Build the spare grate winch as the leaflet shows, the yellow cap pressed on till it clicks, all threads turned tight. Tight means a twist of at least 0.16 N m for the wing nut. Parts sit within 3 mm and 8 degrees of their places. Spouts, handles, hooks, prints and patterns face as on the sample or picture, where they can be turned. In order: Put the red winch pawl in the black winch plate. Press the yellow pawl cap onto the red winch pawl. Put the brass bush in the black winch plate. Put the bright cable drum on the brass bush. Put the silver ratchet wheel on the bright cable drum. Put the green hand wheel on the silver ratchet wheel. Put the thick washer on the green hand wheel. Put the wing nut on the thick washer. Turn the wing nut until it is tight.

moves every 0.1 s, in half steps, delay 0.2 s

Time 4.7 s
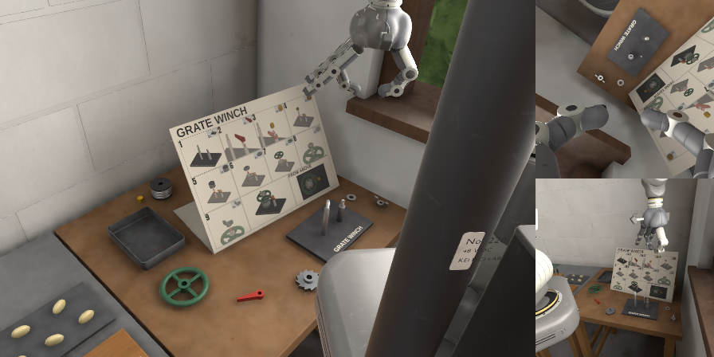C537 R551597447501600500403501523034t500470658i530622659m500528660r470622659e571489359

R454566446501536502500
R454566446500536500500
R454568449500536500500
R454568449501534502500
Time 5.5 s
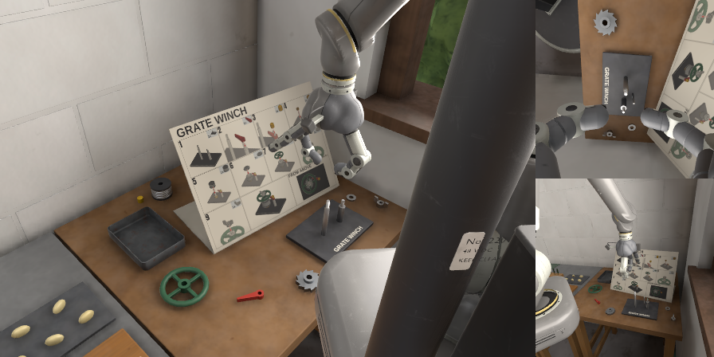C537 R531628424501600500430501571034t500470658i530622659m500528660r470622659e565490363

R455566448501536502500
R455566448501536502500
R453568448500536500500
R454570449500536500500
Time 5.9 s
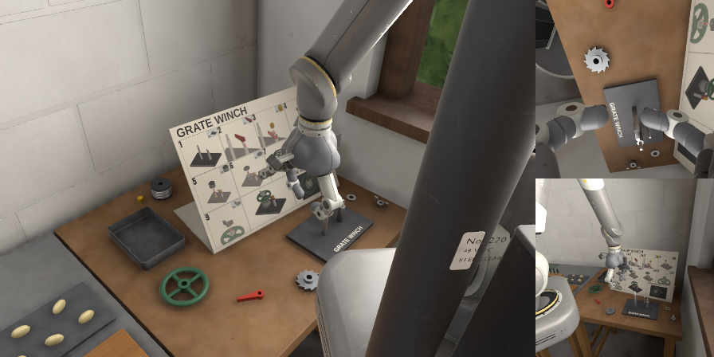C537 R520643413500600500452500588034t500470658i530622659m500528660r470622659e559493371

R454570449501536502500
R454566449501536502500
R454564449500536500500
R456560452502534499500
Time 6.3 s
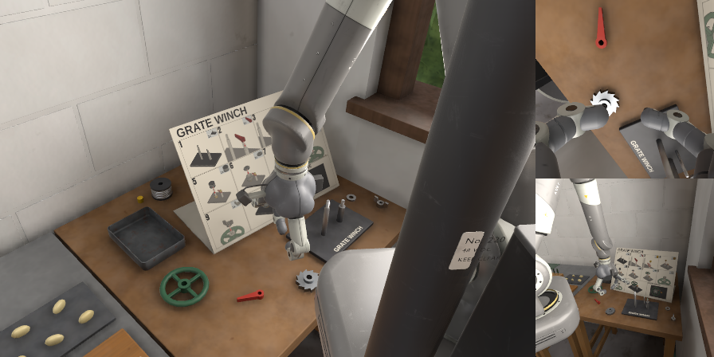C537 R511657403500600500475500597034t500470658i530622659m500528660r470622659e548498377

R461556456503530501500
R471548464501524502500
R478540474501518502500
R487530487501510502500
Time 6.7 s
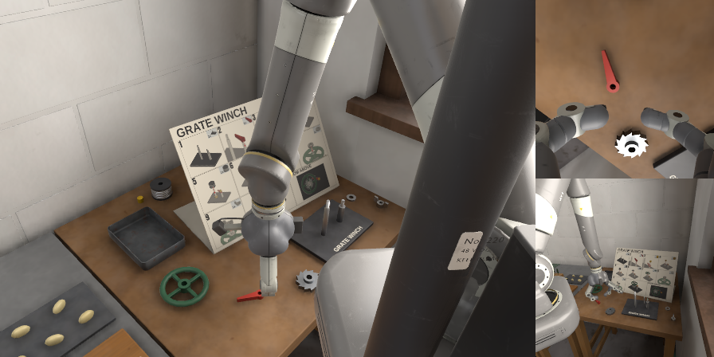C537 R501671392501600500501500600034t500470658i530622659m500528660r470622659e525507379

R494522494
hold
R500502500500500500500
hold
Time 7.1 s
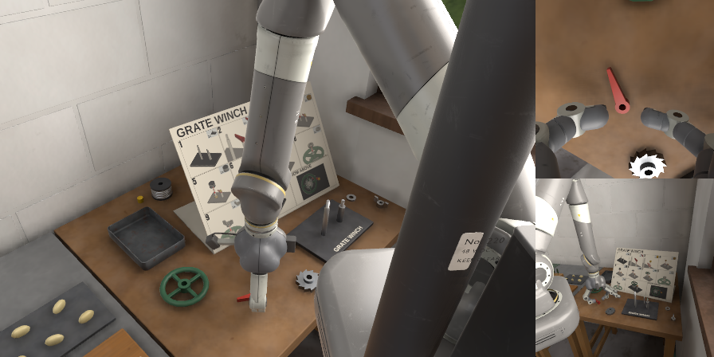C537 R499677390500600500506500600034t500470658i530622659m500528660r470622659e519511379

hold
R499512498t500505500i500502498m500496500r500502498
R499522498500502500500t500506500m500495500
R497522499m500495500
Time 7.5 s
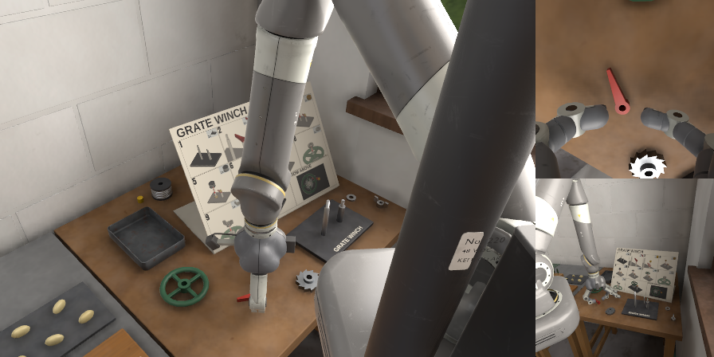C537 R499678390500600500506500600033t500471658i530622659m500527660r470622659e517512379

R500514500i500503497m500495500r500503497
R502506499t500502500m500495500
Rt500502500m500495500
Rt500503500m500495500
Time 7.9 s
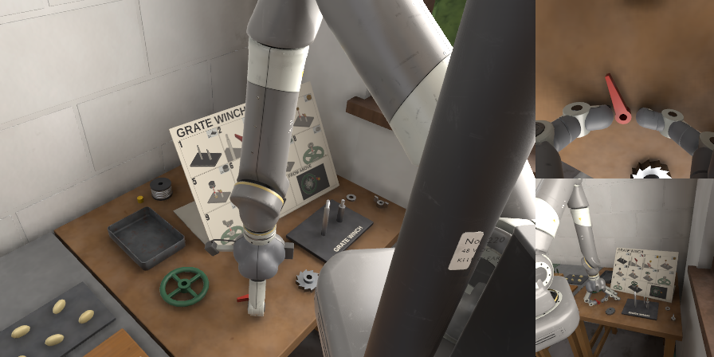C537 R499681390500600500507500600021t500476658i530621660m500521660r470621660e515514380

Rt500503500m500495500
Rt500504500m500495500
Rm500495500
Rt500501499i500503497m500496498r500503497
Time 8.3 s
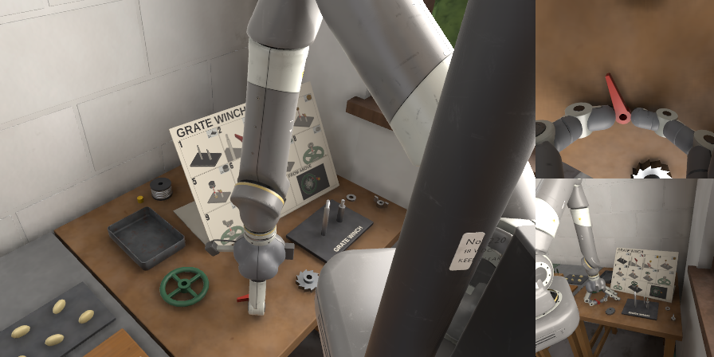C537 R499681390500600501507499600014t500479658i530621660m500516660r470621660e515514380

Rt500506496i500500499m500488493r500500499
Rt500511493i500497503m500481488r500497503
Rt500513493i500493505m500480487r500493505
Rt500514493i500492506m500479488r500492506
Ri500492506r500492506
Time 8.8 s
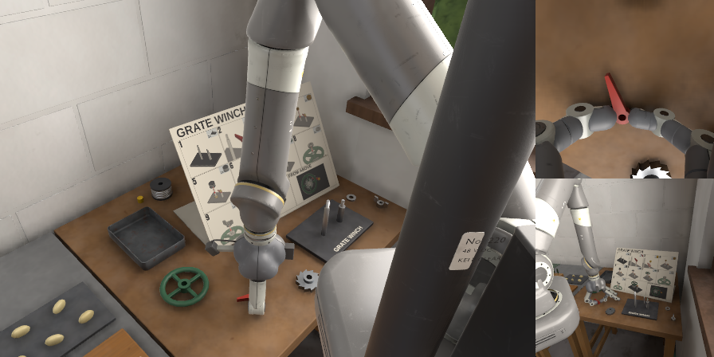C537 R499681390500600501507499600011t500479657i530619662m500514659r470619662e514514379

Rt500514493i500492506r500492506
R501500497i500492506
R501488497m500478487r500492506
R504474499i500492505r500492505
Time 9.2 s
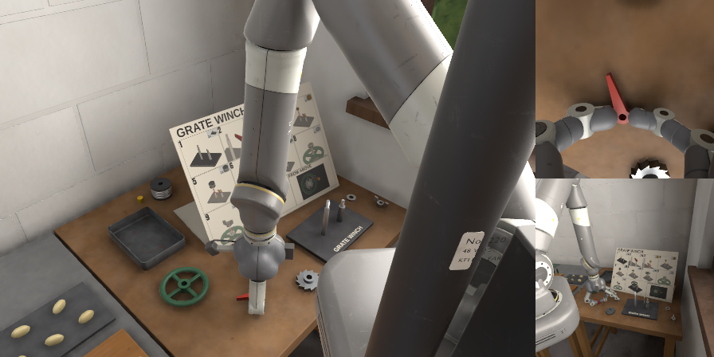C537 R499680391500600502507498600010t500480657i530616664m500514659r470616665e513514378

R514458514i500494504r500494504
R524446532i500495503m500478486
R541446554498498501500i500494503r500495503
R552450571498496501500
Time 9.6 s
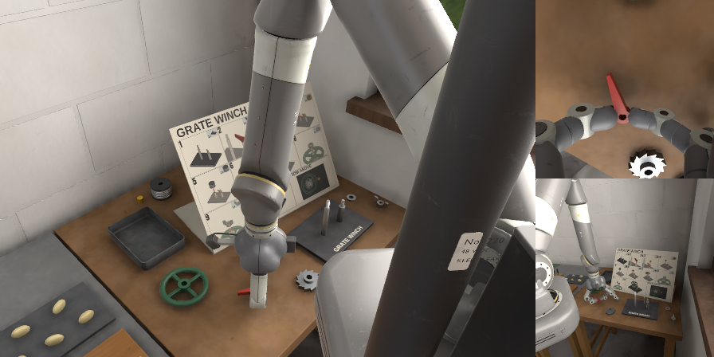C537 R501673393500600501507499600010t500480657i530607670m500514660r470607671e524507378

R558450579497496499500i500496502r500497501e602476526
R560448578i500495502r500498501
R560450578500498500500i500495502r500498501
R559452576500496500500i500495502r500496502
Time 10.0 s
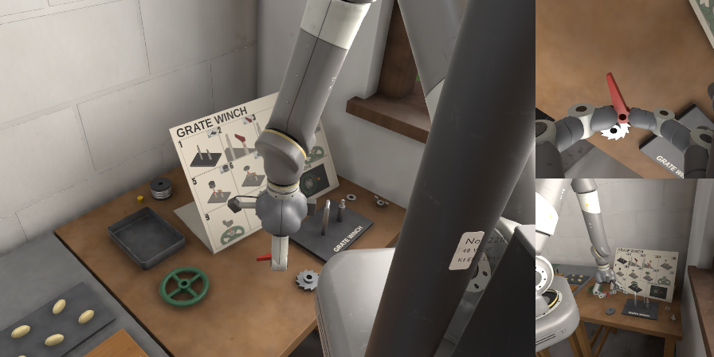C537 R512662408500600500504500600010t500480657i530601673m500514660r470602673e545501382

R558454579i500496502r500497501
R561456580500498500500
R565464579500496500500r500497501
R570476576r500496502
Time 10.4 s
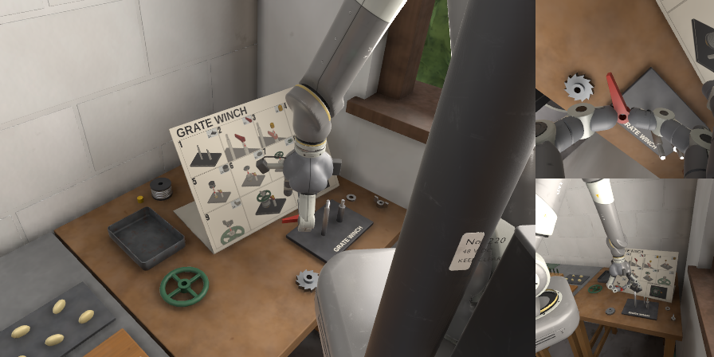C537 R525651425500600500502500600010t500480657i530595676m500514660r470599675e559499382

R572504567500498500500
R570530557502496499500
R558546540
R540548524
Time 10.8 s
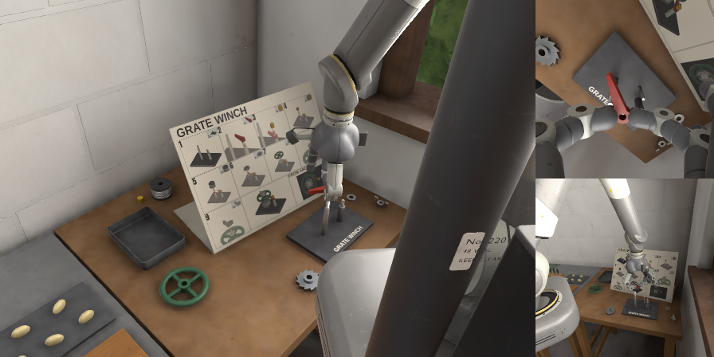C537 R539648439499600500500500600010t500480657i530594677m500514660r470596676e566500385

R522536512
R509524503
R503512501
R500504500500498500500
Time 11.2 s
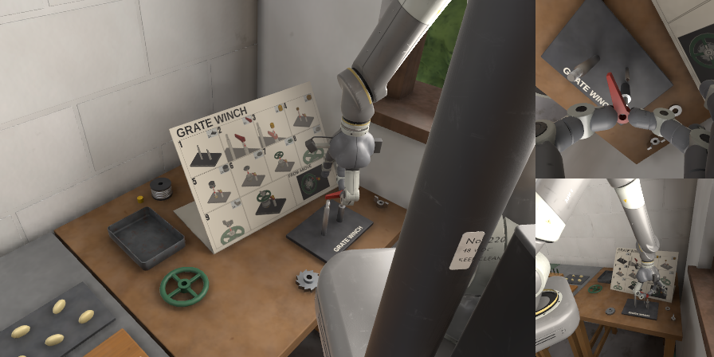C537 R549658446500600500499500600010t500480657i530594677m500514660r470595677e570507394

hold
hold
R498508501499500498500
R497516502
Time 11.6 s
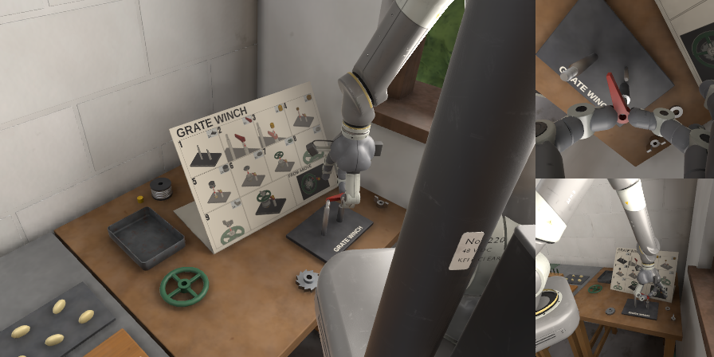C537 R549659446500600500498500600010t500480657i530594677m500514660r470595677e570508395

R497522502499500498500
R500524500
R500524500
R500518500
